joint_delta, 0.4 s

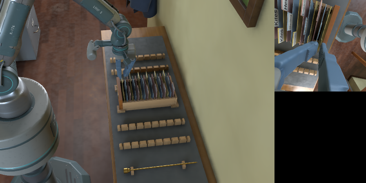R joints -6 24 118 0 39 -76, 492 49 126, -1 0 -100, -99 14 1, 8. Torso joints 221. Base. Camera 305 -898 1041, 18 66 -73, 97 -26 1

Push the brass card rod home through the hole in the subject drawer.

R579458524502518555524
